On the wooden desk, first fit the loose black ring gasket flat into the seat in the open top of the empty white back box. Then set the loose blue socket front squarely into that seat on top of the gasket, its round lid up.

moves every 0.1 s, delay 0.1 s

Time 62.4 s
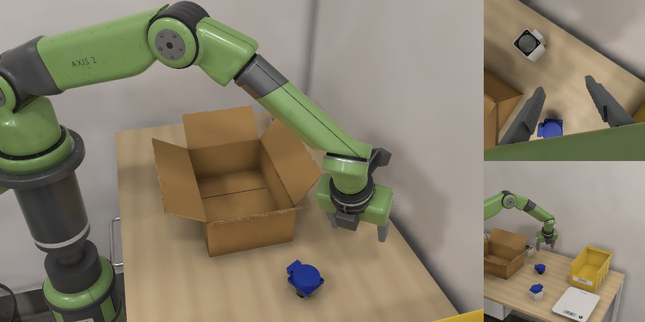C538 R552648394530590531584491447073

R460502464500518503500
R453504476501515506500
R456510488502511507500
R467516498502506507500
R482517503502503505500
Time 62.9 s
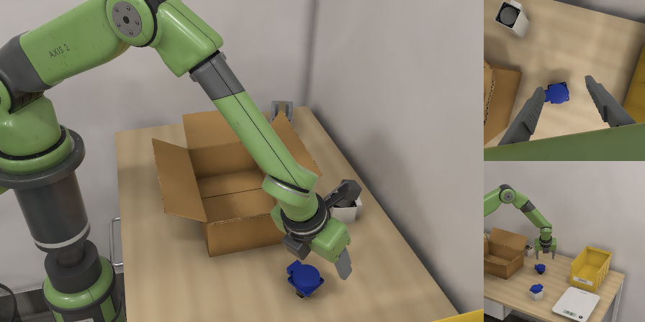C538 R535650381531592525569496428073

R492513503
R499507501
R500504501
hold
hold
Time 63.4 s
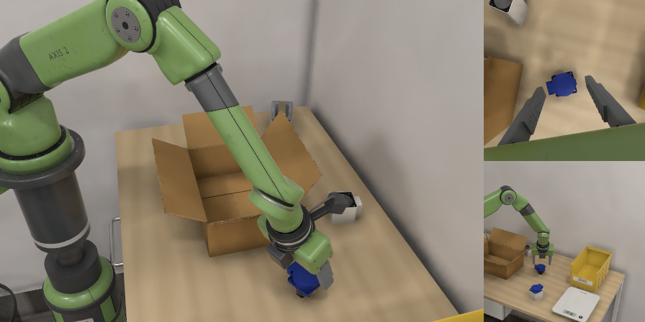C538 R531655381528593525567500426073

hold
R499508503
R499516506
R498520507
R499515505
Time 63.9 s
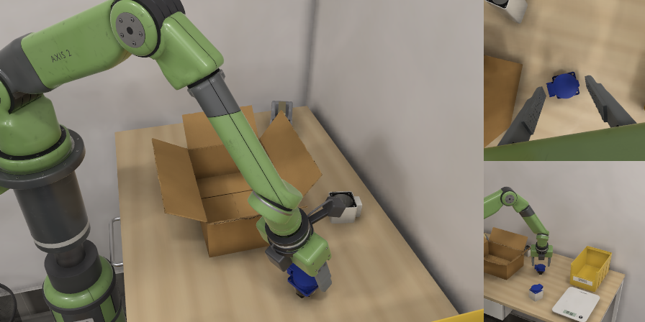C538 R530660383528593525568500426073

R500509502
hold
hold
R500500500
R500500500500500500474
hold
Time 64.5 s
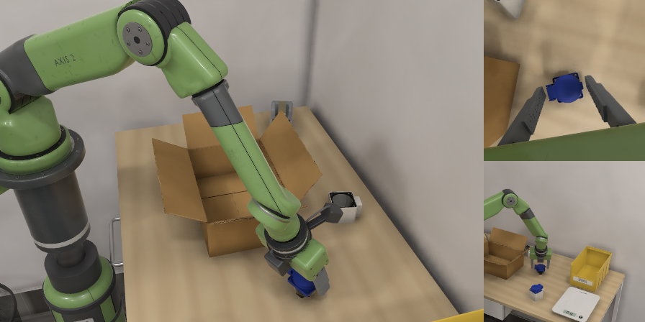C538 R530662384528593525568500426073

hold
hold
hold
hold
hold
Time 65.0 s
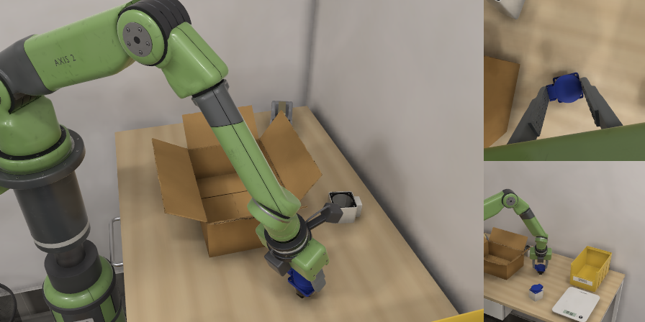C538 R530662384528593525568500426056

hold
R504492498499503498500
R508482496498506496500
R516471495497510494500
R522466497496514492500
R527465500496517491500
R529468503496518490500
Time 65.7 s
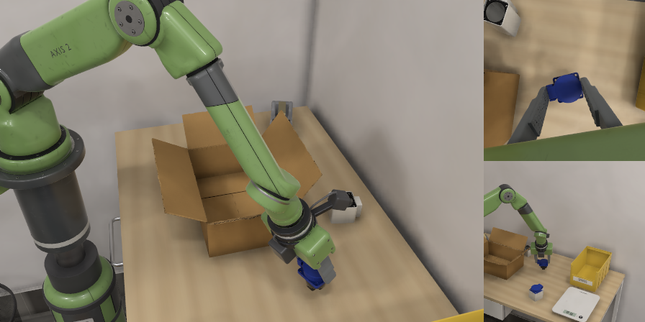C538 R537652382538591517556492418056

R530473507497518490500
R528478510497519491500
R525483512498520492500
R522487514498520493500
R519490516498520494500
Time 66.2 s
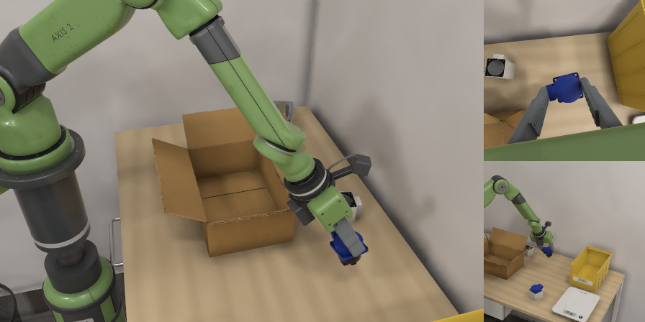C538 R549641386554584498526481405056

R516492517498521495500
R514493517499521495500
R513494518499521495500
R511496518499520495500
R510497519499520495500
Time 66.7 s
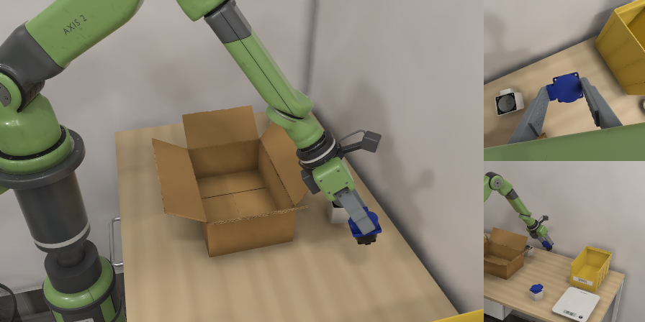C538 R556638394556579477492478403056

R509498519500521495500
R508498519501521495500
R506499518502521496500
R506499518502521496500
R505501518502520496500
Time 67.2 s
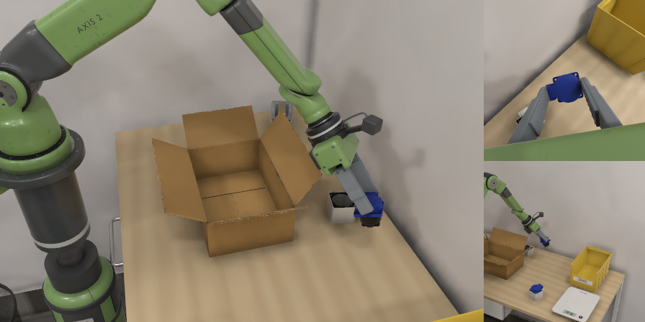C538 R560637403551576460458481411056

R504501519503520495500
R503501519504520495500
R502501519505520495500
R502502519506520496500
R500503518507520496500
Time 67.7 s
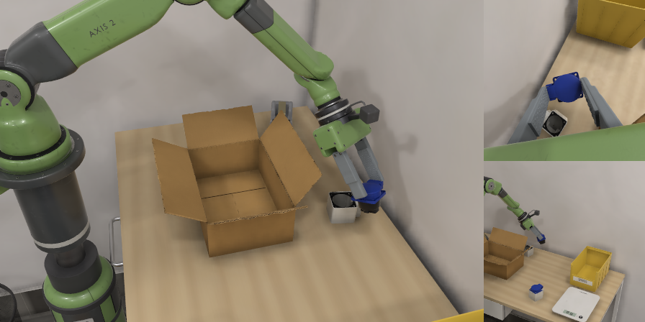C538 R561637412541575449430490429056

R500504519507520497500
R498504519508519497500
R496506521509519498500
R494506522509519499500
R491509524510519501500
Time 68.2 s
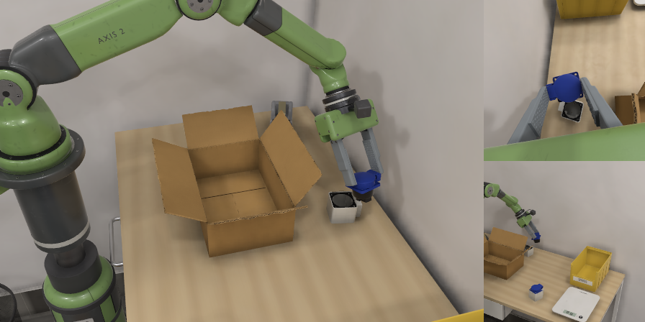C538 R560639420530580447413500451056

R488511526510519502500
R485512527511518502500
R484513528511517503500
R485513528510515504500
R487512526509513504500
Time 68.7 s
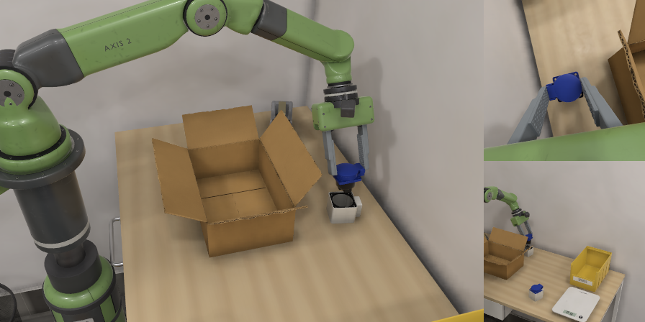C538 R554645433511589456402503483056

R490509520507509503500
R493506512504505502500
R497503505502502501500
R499501502
hold
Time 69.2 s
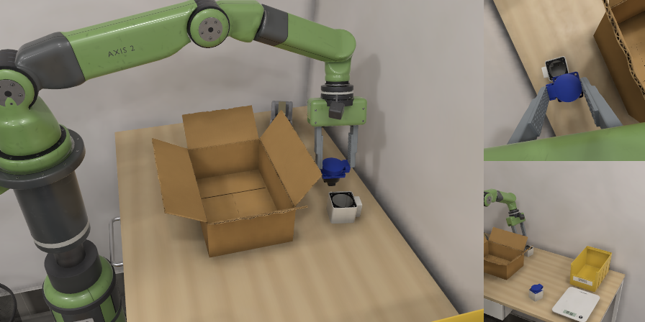C538 R550648440502593463400500494056

hold
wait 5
R503501494
R507501487499501499500
R511502479498501499500
R513502476498500499500
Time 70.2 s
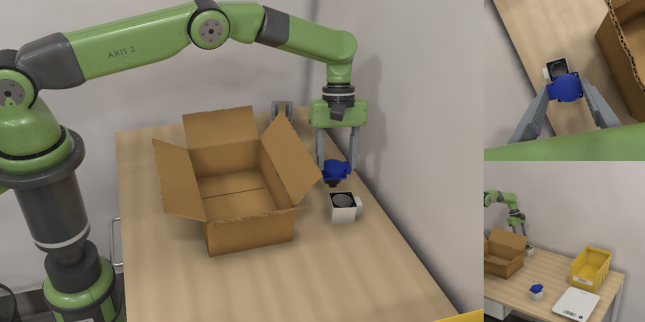C538 R552648437503593462400501494056

R511506479498500499500
R508508484498500498500
R504510493497500497500
R501509497496500496500
R500507500496500495500
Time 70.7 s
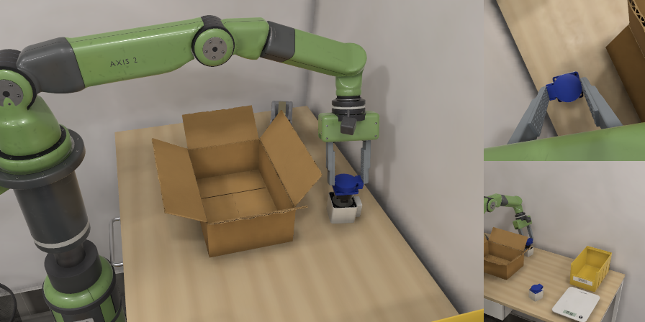C538 R556651430505591459400503494056

R500505501496500496500
R500504501
R500504501499500499500
R499503500
hold
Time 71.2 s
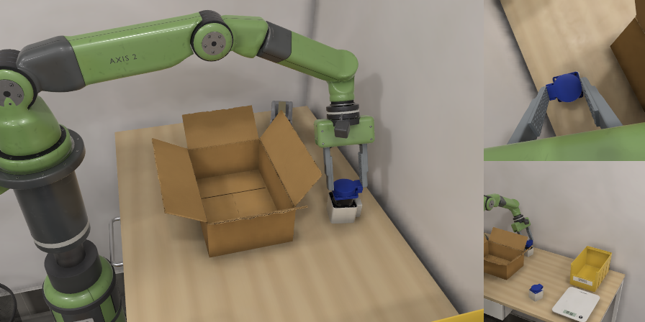C538 R556654430510589455400508494056

R498500501
R499500502
R499501502
R500502501501500501500
R500504499502500502500
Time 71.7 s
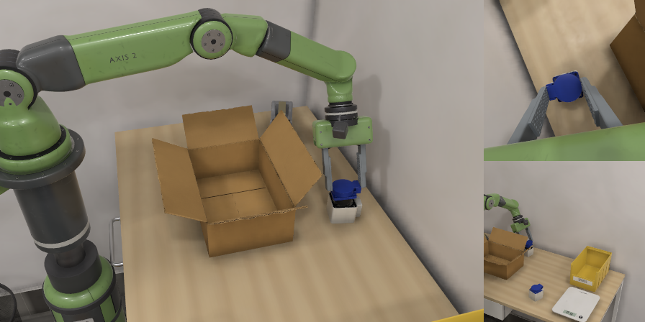C538 R555654431510589455400508494056

R501504499502500502500
R500504499
hold
hold
hold
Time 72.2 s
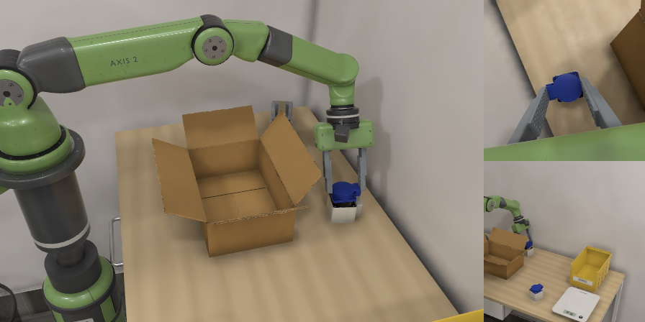C538 R555656430508590457400506494056

R502501499501500501500
R503504498
R503506497501499501500
R501506498
R501503500
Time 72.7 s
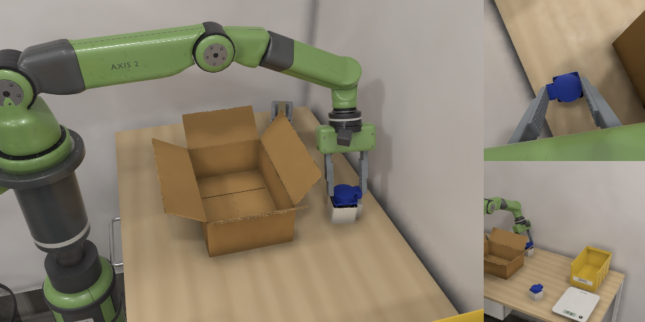C538 R556657430507590458400505493056

R500503501
R499502501
hold
R498501501501500501500
R499501502502500502500
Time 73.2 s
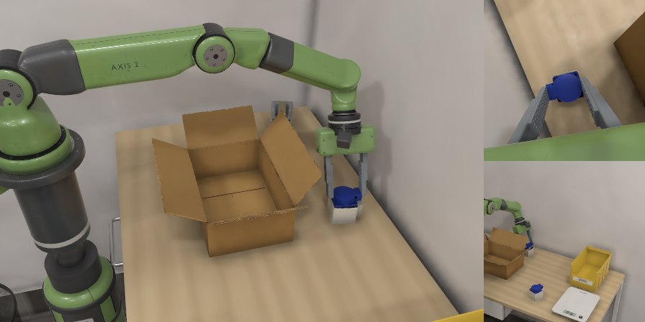C538 R556658430507591458400505493056

R500502501503500504500
R500502500504500505500
hold
R500501500
hold
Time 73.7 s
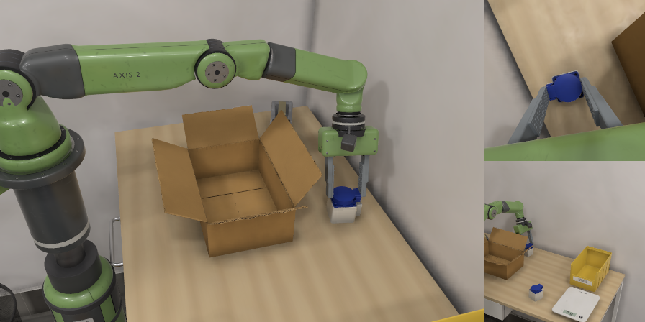C538 R555659430502593462400500493056

hold
hold
R500500500500501500510
R500500500500501500508
R500500500500500500500
hold
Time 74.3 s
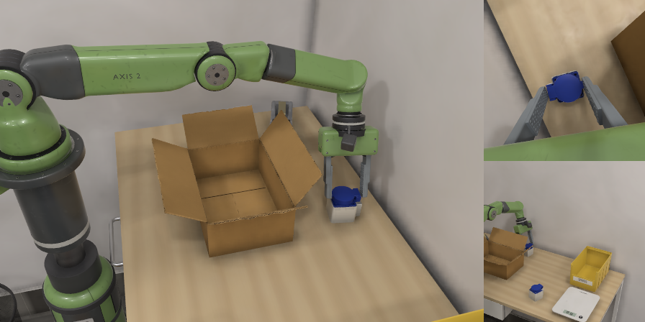C538 R556659430502592462400500494066

R500496501
R500488502
R500476505500500500515
R500465507
R499462509
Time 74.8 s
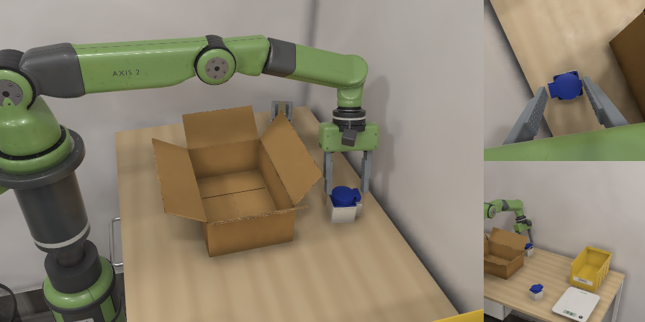C538 R555653431502592462400500494068

R499466508
R499476506
R500485504
R499492502
hold
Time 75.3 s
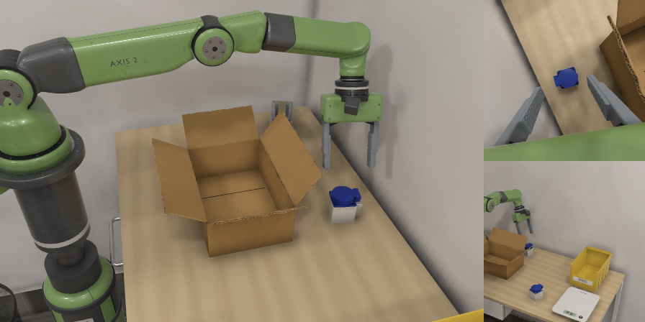C538 R555641434502593462400500494079

R500499500
hold
hold
hold
hold
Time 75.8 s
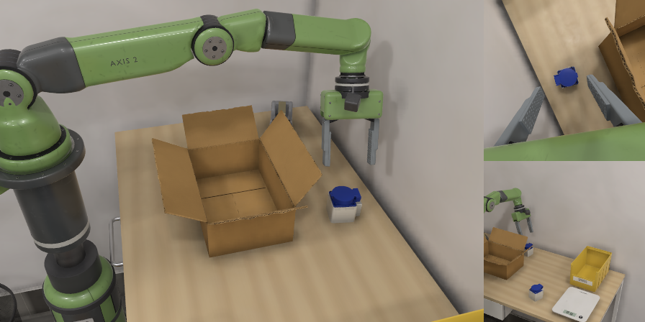C538 R555640435502592462400499494079

hold
hold
hold
hold
hold
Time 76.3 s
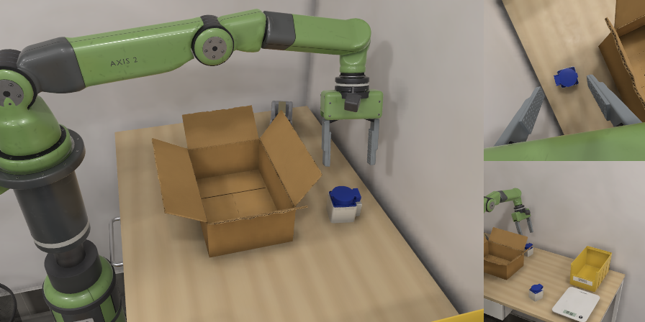C538 R555640435502592462400499494079

hold
hold
hold
hold
hold
